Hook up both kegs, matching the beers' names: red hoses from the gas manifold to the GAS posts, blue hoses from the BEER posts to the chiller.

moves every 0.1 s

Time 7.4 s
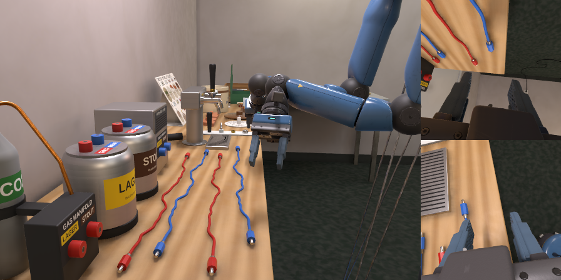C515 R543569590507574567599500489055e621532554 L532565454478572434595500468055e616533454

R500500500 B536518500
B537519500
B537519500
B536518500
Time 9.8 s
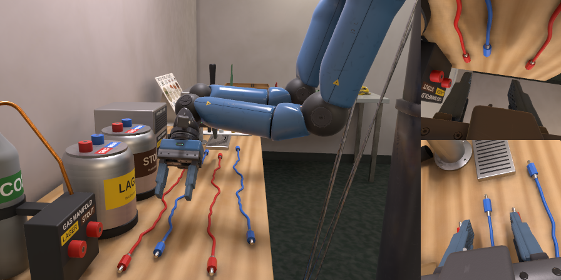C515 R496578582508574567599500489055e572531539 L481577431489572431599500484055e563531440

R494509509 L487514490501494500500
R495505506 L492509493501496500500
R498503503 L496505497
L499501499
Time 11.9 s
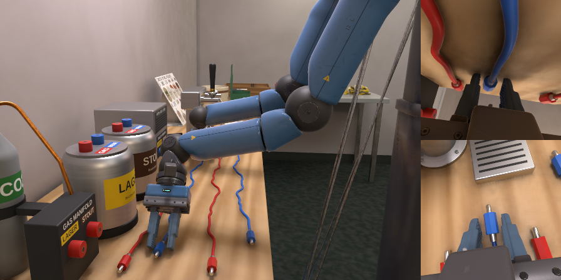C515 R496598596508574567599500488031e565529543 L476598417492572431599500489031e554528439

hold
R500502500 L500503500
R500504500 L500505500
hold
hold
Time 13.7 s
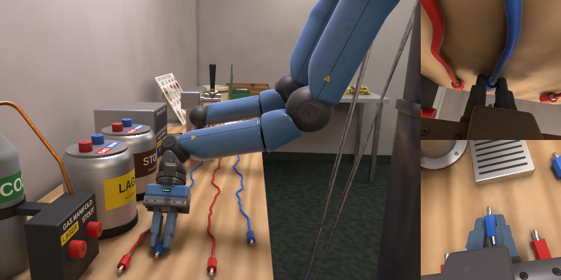C515 R496598596508574567599500488017e566529544 L476598417492572431599500489017e554528439

hold
R499491497500497500500 L499489502501499503500
R498482494500494500500 L498477505501497508500
R498479492500491500500 L497469507502496512500
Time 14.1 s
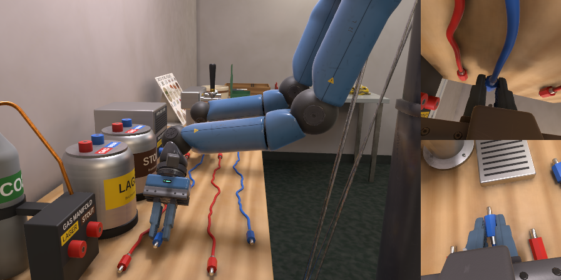C515 R495593595504574567600500494017e569530543 L475591418488572432599509491017e557529438

R498480490500487500500 L495464508503495516500
R496481487501483500500 L492459510506493521500
R494484485501480500500 L490456512508491524500
R493487484500477500500 L489455513510491525500
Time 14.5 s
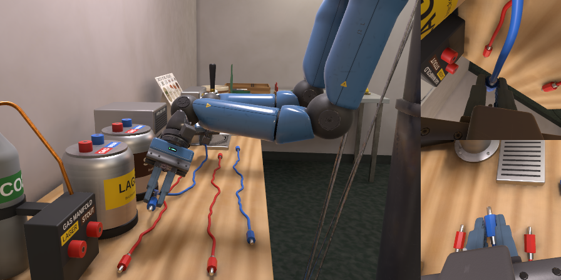C515 R493585588486574566598500522017e579533540 L472573423472572437591541505017e564531437

R494488482500476500500 L488455513513491525500
R494489482500476500500 L487456514515490525500
R494491482500476500500 L487457514517490524500
R493493482500476500500 L486461515519491523500
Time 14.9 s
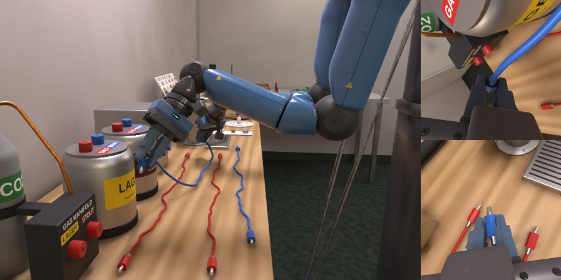C515 R490581580463574556583499556017e590534539 L466553429453571448568567531017e567532436

R493494482500475500500 L486466515521491521500
R493496482500475500500 L485472515523491519500
R493499482500476500500 L484476515524491517500
R492501481499477500500 L482481516525491515500
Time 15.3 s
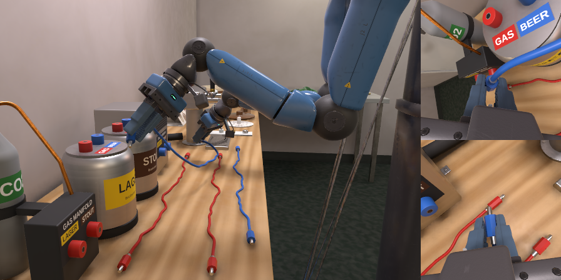C515 R487579572445574538557499582017e598534538 L459541436438571466541566563017e566532436

R492501480499479500500 L480485518526491513500
R493501479500481500500 L479489520528491511500
R493502478500482500500 L477491522529491509500
R493502478500484500500 L476494523528492506500
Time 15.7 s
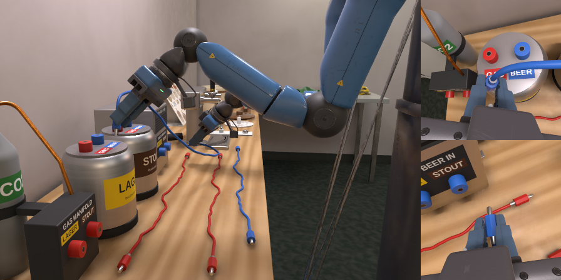C515 R484580563436574521531500595017e600534537 L449537445430571487522538590017e561531437

R493502478500486500500 L475497524527492504500
R494501481500488500500 L477499522524493502500
R495500485500490500500 L481499518520495501500
R496500489500492500500 L486498513515496500500
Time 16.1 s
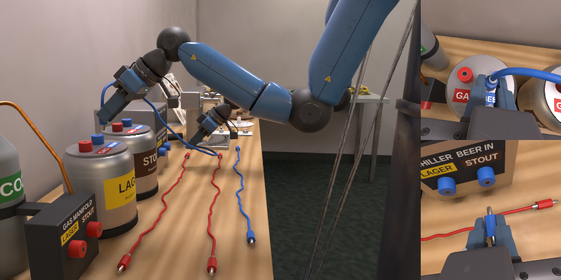C515 R481581555434574510514499599017e600534537 L439536454429570504511506599017e553528437

R498500493500494500500 L491498508510497500500
R499499496 L495499504
R500499499499499500500 L499500501501500500500
hold
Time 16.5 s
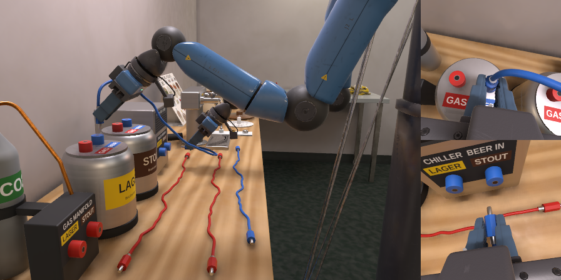C515 R481581553433574507510500599017e599534538 L437536455428570507510500600017e551527437

hold
hold
hold
R496501492 L499501501
R492502483 L498501502
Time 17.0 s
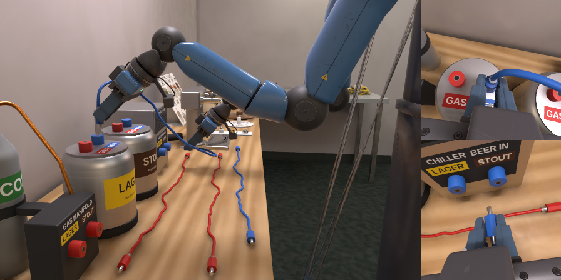C515 R480581551433574507510500599017e599534538 L437536456429570507510500600017e551527437

R489502478 L496502503
R487502476 L495502503
R485501480 L496502502
R486501486 L497502502
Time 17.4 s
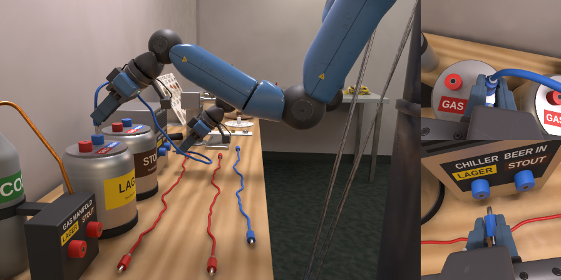C515 R474582542433574507510500599017e594534538 L435537457429570507510500600017e550527438

R489501493 L498502502
R492500499
R493499501 L501503500
R494499501501500500500 L501506500
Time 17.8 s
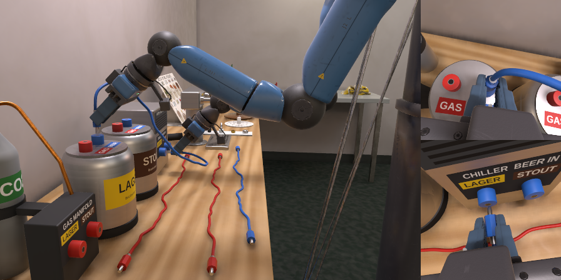C515 R470582541433574507510500599017e589534538 L435539457429570507510500600017e550527438

R494500501 L500507500
R494500500 L500506500
R493499501 L500507500
R492499501500500501500 L500508500500500499500
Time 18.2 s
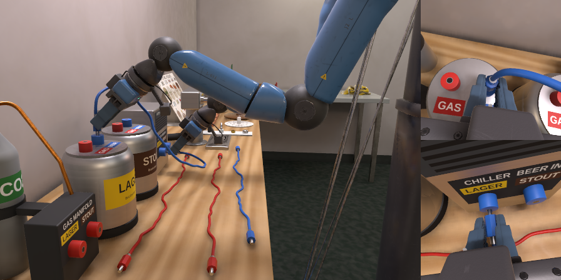C515 R468582541434574507510499599017e587534538 L435541457428569507510500600017e551527438

R489499502500500502500 L500512500500500497500
R486499502500500503500 L499517499500500495500
R484498502501500503500 L499521499500500494500
R480498503501500504500 L499524499499500494500
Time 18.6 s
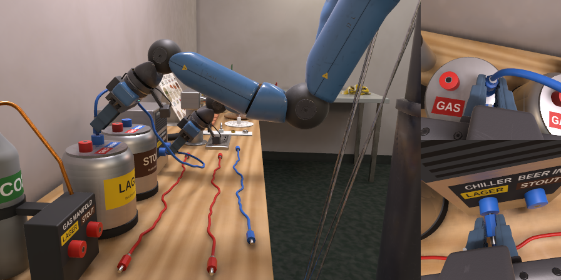C515 R466582541433574507510499600017e584533538 L435542457428569507510499600017e550527438

R478498503 L499528499499500493500
R478497503501501504500 L499530499499500492500
R478497503501501505500 L499531499499500491500
hold
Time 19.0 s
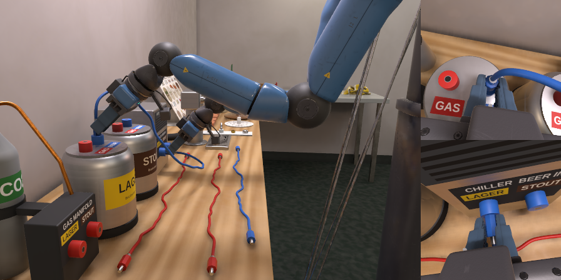C515 R466582541433574507510499600017e583533538 L435543457428569507510500600017e550527438

hold
hold
R485498502500500503500 L500518500499500494500
R492499501500500502500 L500510500500500497500
R498500501500500501500 L501503500500500499500
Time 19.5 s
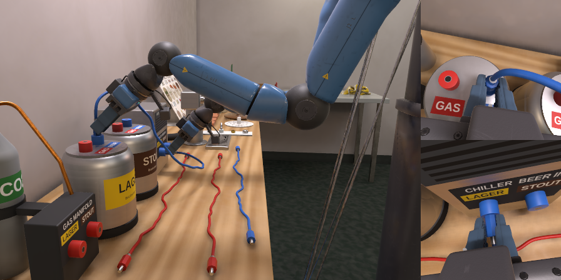C515 R466582541433574507510500600017e584533538 L435543457428569507510500600017e551527438

R502500500500501500500 L501498500500500500500
R503500500 L500496500
R503500500500500499500 L500495500500500501500
hold
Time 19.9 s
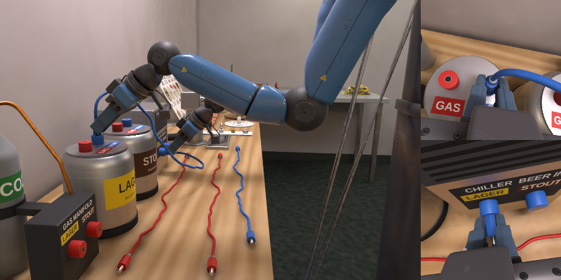C515 R466582541434574507510499600017e585534538 L435543457429570507510500600017e551527438

hold
R502501500500500500516 L500498500500500501516
R500500500 L500500500500500500500
hold
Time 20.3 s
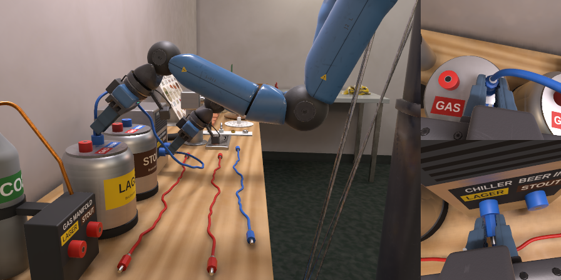C515 R466582541433574507510499600017e585533538 L435543457429570507510500600017e551527438

hold
L501500500
hold
hold
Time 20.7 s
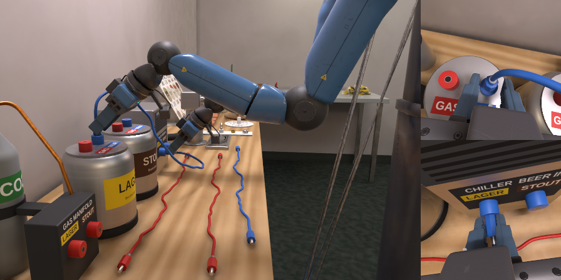C515 R466582541434574507510499600024e585533538 L435543457429570507510500600033e551527438

hold
R500500500
hold
hold
R506493500501500500500 L508494499
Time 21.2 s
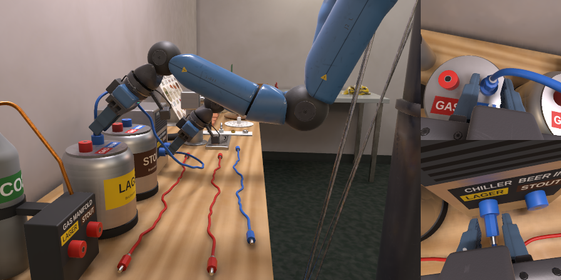C515 R466582541434575507510499600033e584533538 L435543457429570507510500600033e551527438

R513486499503499500500 L515488497500499500500
R515484500506497499500 L520488495500496500500
R514485501510495498503 L522491493500494500503
R512487503515492497500 L523497491500492500500
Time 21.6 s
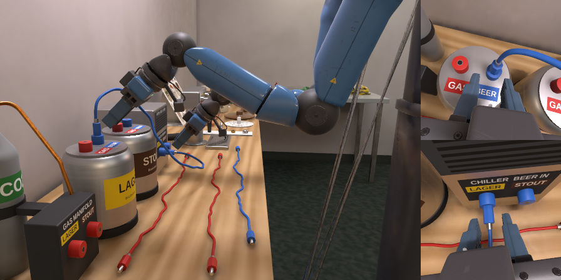C515 R472575542435575512504487599033e590534538 L444539455428570502503500600033e557529437

R510491505520490496505 L522503489500489500505
R506494506523489494500 L522508488500487499500
R504496507525487492507 L522512487500486499503
R503497508525487490500 L522514486500485499500
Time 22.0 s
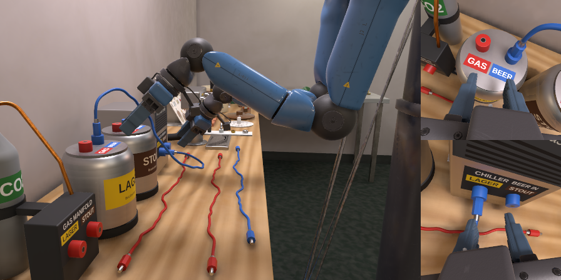C515 R475573545438574527483454587040e591534538 L454543449430570488483500599040e565532436

R504498509525487488503 L521513486500485500503
R505499509524487486500 L521513486500485500500
R505500509524487485500 L520513486500484499500
R504499510522487484500 L519513486500484499500
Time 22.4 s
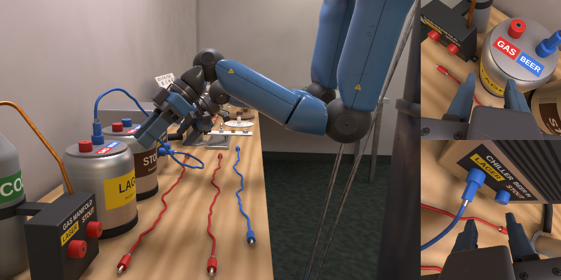C515 R477572549447573543455432558043e587534537 L463549443435571472460499592043e572533435

R505500511521487482504 L518513486500484499504
R506501512520488480500 L518513486500484499500
R505501512519488479500 L517513486500483499500
R505501512518487478500 L513515484500483499500
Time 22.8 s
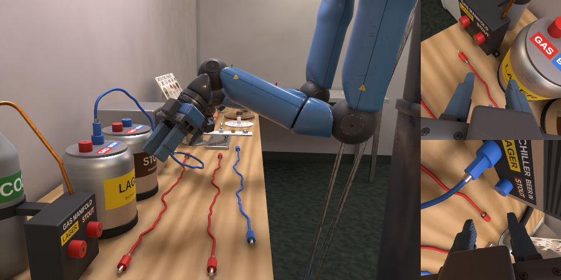C515 R479572554459572556426438526047e582533536 L471555437445572457438500578047e575534435

R505502513516488477505 L508518482500482499505
R504504514514488476500 L502523479501481500500
R502505515513488475500 L496528476501481500500
R501508519511489475500 L491532474500481499500
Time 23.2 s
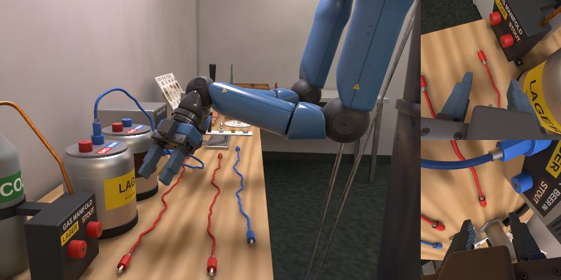C515 R480574561474571566406467499052e575532535 L471566427460572444418500557052e571533435

R500510523509490477503 L487533473500482499503
R499511523506491480500 L487530476501485500500
R499511521504493484500 L490525480501488500500
R499510517503495489500 L493518486500492500500
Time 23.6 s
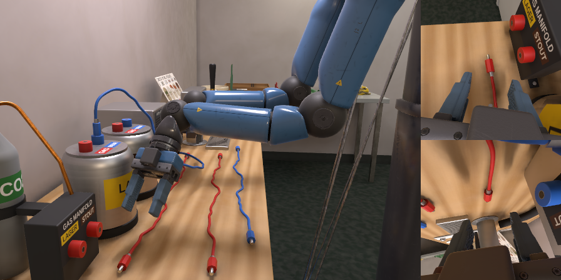C515 R480580571486570570401495486055e568530536 L466579416474573437408500538055e560530436

R499508513502497493500 L495512490500496500500
R500504507501498496500 L498506495
hold
R500499500
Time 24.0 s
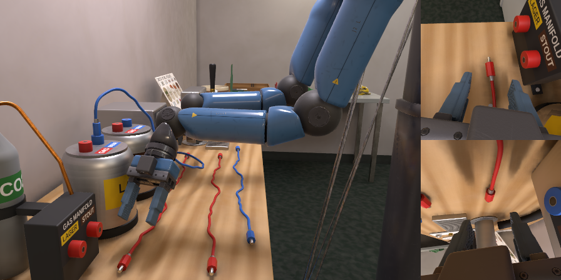C515 R479581573488570571401501483055e566529536 L465581414475573436407500536055e558530436

hold
L500500500500499500500
hold
R499505503499500500493 L498505497500500500494
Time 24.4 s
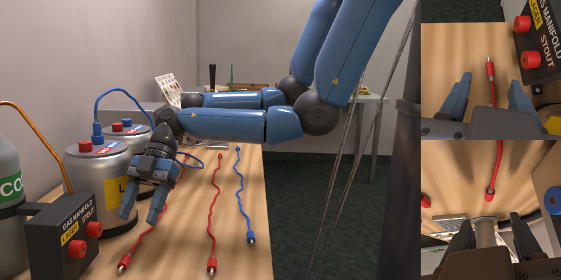C515 R479581573488570570401500483055e566529536 L465581414476573436407500535055e557530436

R498514510 L495513491
R497521516500500500485 L493520485500499500485
R496526519 L491526481
R495525518499500500484 L491526482
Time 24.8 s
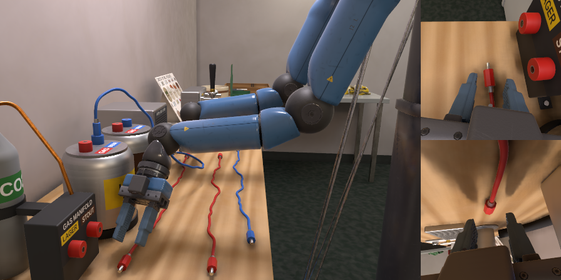C515 R478591581488570570401501483039e562528538 L462591407477573436406500534040e553528435

R496521514 L494522487
R499516508500500501484 L497516492500500500483
R501510504 L499510496
R501505501500500500475 L500504498500500500474
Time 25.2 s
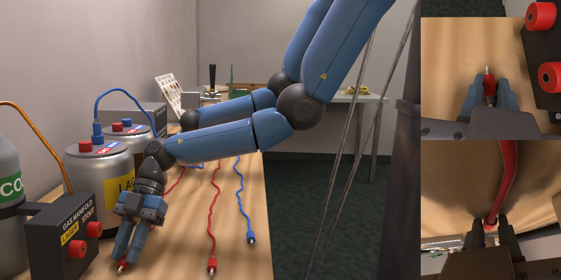C515 R477598584488571570401500483019e558526540 L460598404477573435406500534019e548526434

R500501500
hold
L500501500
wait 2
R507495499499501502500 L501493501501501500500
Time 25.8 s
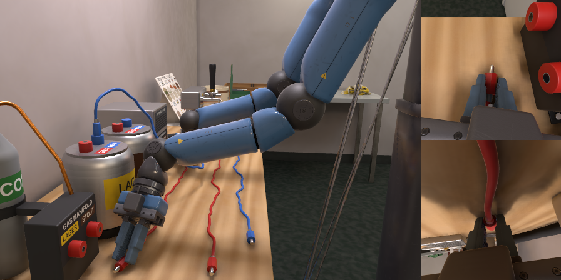C515 R477598584488571570401500483017e558526540 L460598404477573435406500534017e548526434

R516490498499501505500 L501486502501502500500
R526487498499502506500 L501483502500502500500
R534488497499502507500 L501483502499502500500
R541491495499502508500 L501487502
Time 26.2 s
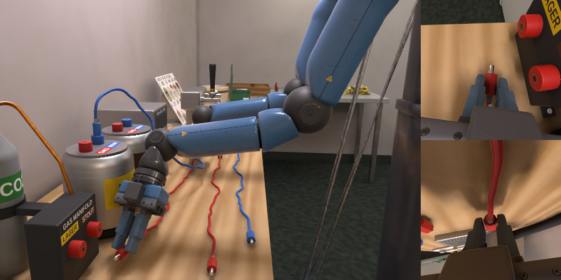C515 R487593583484571568401491486020e574532539 L460591405475573437407500537020e552528434

R544493492498503509500 L501492501500501500500
R538493487497504511500 L501495500
R527491482496505514500 L501497499
R512487474494506517500 L502497498
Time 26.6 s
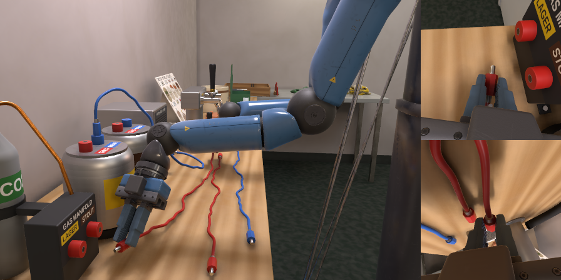C515 R504589577475571566404473492017e597534538 L461588405474573437407500538017e554528434

R499483467491506520500 L504497498
R486479462488507522500 L505496498
R476476457486508523500 L505495497
R471475454484509522500 L505495497
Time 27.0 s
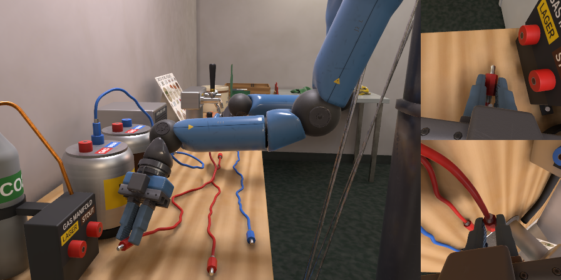C515 R499580560458571557418444510017e602534539 L463587404474573437407500538017e556529434

R471475454481509521500 L505495497
R471474454479508520500 L505494497500501500500
R472474455478508519500 L505494497500502500500
R473473458477508517500 L505494497500506500500
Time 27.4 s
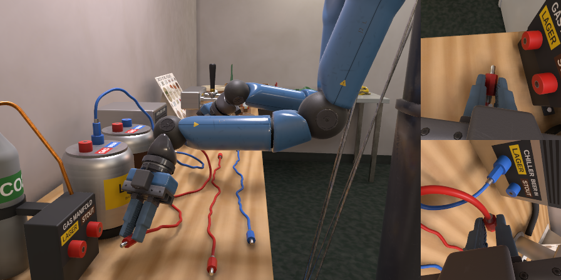C515 R487569540443571542441430540017e596534538 L465584403473573437408500540017e560531433

R473472461476508515500 L504494496500511500500
R474470465474509513500 L503494495500516501500
R475469469473509512500 L503494495500521501500
R476468472473508510500 L502494496500526500500
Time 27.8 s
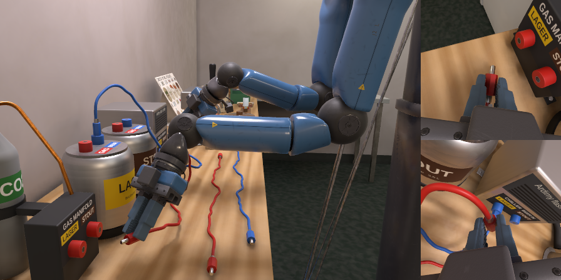C515 R475556524433571522463442572017e588534535 L467582401459573446420500560017e571533431

R477468474472508507500 L502494496500528500500
R476468475472508504500 L502494496500530500500
R476470476474508502500 L502495497500531500500
R474474478479506501500 L502496497500530500500
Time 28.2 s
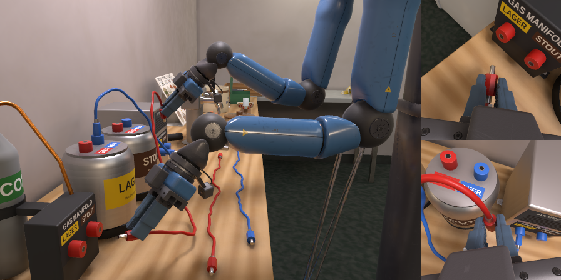C515 R465542512430571501477475594017e576532532 L468579399439573469454499589017e582534430

R472479480485504500500 L502497496500529500500
R472484480490503500500 L500499495500526501500
R472490479494502500500 L499501494500523500500
R472496478496501500500 L497502492499518500500
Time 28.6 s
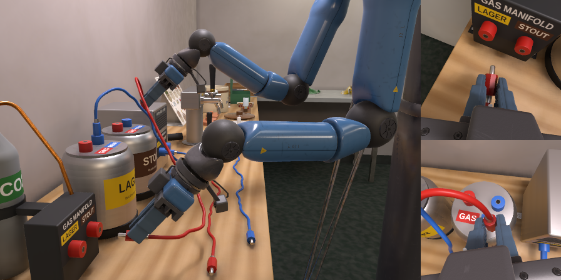C515 R452535503430571493481492598017e563527528 L468579397432573495492499600017e582534430

R474500478497501500500 L496503491499514500500
R479502479497501500500 L496504491500510500500
R484502480496501500500 L497502492500506500500
R489501485496501500500 L498501494500503500500
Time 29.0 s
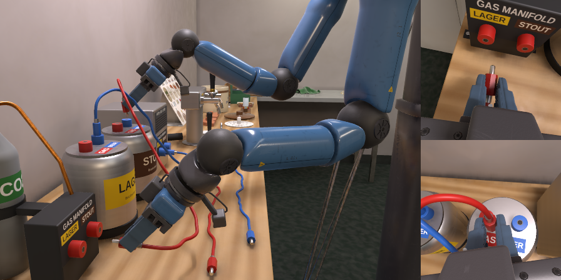C515 R442536493430571490483497599017e554523524 L466580393432573506508500600017e577534427

R493500490496501500500 L498501496500502500500
R497500495
hold
hold
hold
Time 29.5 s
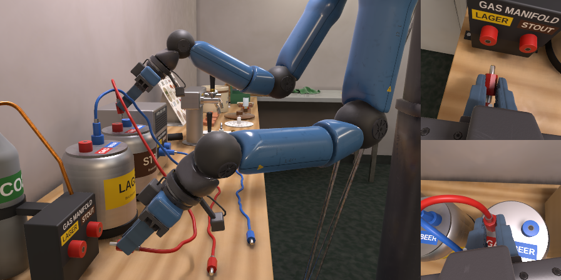C515 R440536490430571488484500599017e552521522 L466581392432573507510500600017e576534426

hold
hold
R501499501 L501499500
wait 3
R499500500 L497501509500500499500
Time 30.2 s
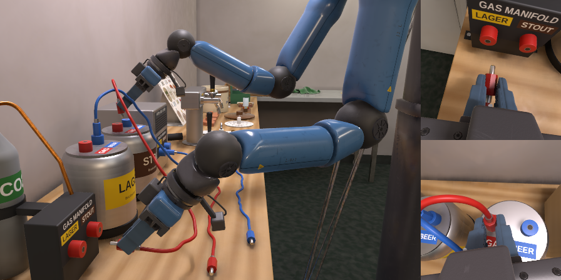C515 R441536491430571489484500599017e552522523 L466581392432573507510500600017e576534426

R497501500 L494501519499500497500
R496502501 L492501525499500496500
R496502502 L491502527499501496500
R496502501 L489502524500501497500
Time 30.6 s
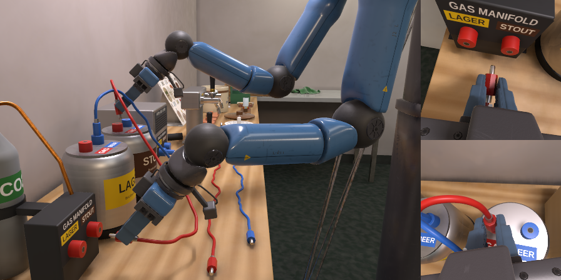C515 R439537491430571489484500599017e551521523 L462582402436576506510500600017e575533427

R497502500 L488501518500500497500
R498502500 L490500510
R499501500 L492499504
R500503500 L493499501
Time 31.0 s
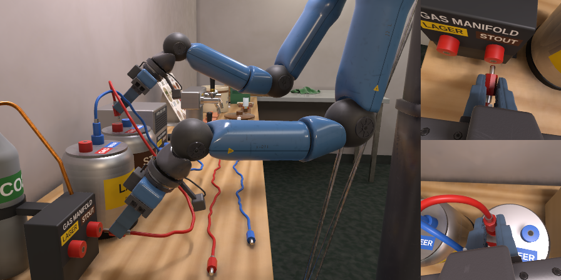C515 R438538491430571489484500599017e551521523 L457582407438578506510500600017e571533426

R500505500 L494499501
R500506500 L494499501
R500507500500500499500 L494500501
R500507501 L493500501500500501500
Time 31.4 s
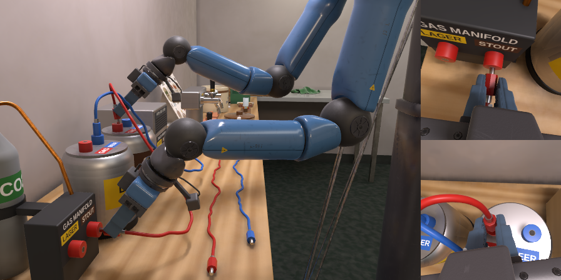C515 R438540491430571489484500599017e551521523 L455582407438578506510500600017e568532426

R500509501 L491499501
hold
R500510501501500497500
hold
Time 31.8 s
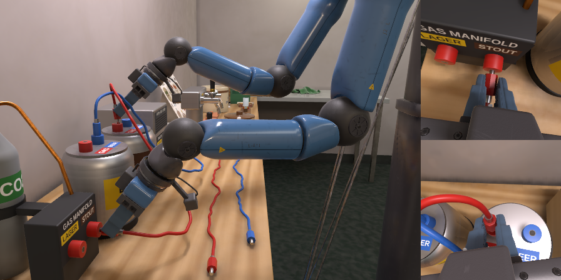C515 R438540491429570489484500599017e551521523 L454582407438578506510500600017e567532425

hold
R500503501499500502500 L496499500
R500497501499500505500 L498499500
R499497500499500504500
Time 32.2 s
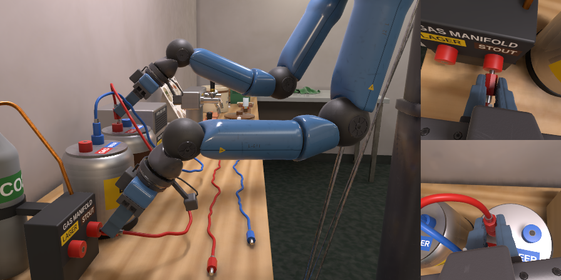C515 R438540491427567488484500599017e553522523 L454582407438578506510500600017e567532426

R499498500
R500503500
R500506500
R500508501500500499500
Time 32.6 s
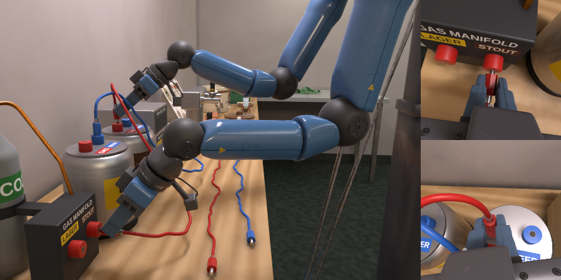C515 R438540491426566488484500599017e554523524 L454582407438578506510500600017e567532426

R500507501 L497499501
R501507501
hold
hold
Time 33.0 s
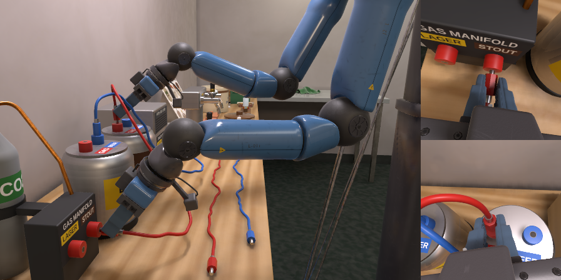C515 R437540491425565487484500599017e554523524 L454582407438578506510500600017e567532426

R500511501501500496500 L492499501500500502500
R500516501 L487499502
R500520502501500495500 L483498502500500503500
R500522502501500494500 L480498502500501504500
